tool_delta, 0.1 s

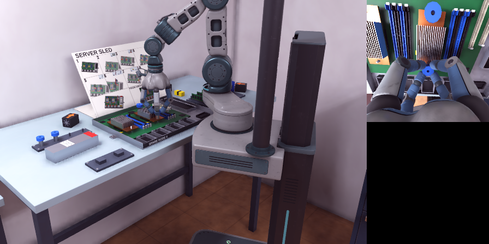R -108 519 1355, 0 100 0, 100 0 9, 21, tips 0 -19 157, 19 0 157, 0 21 157, -20 0 158. Base. Camera 584, 0 39 92, 100 0 0

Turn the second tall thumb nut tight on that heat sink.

R501501499500500500487t500499500i501500500m500501500r499500500 B500500500
